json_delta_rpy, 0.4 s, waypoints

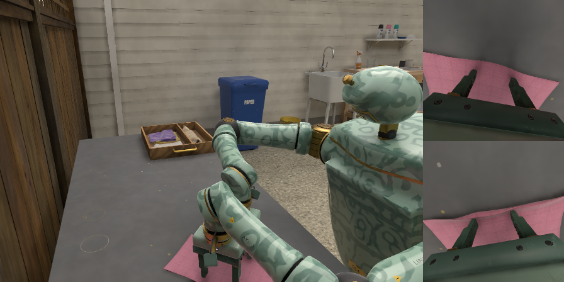R 491 -97 21, 4 5 -100, -74 68 0, 70. L 564 -17 23, -5 -5 -100, 73 -69 0, 70. Base. Camera 756 511 563, -29 -90 -33, -95 31 0

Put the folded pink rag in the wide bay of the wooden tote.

{"right": {"position": {"x": -0.5, "y": 0.1, "z": -4.2}}, "left": {"position": {"x": -0.2, "y": -0.7, "z": -7.1}}}
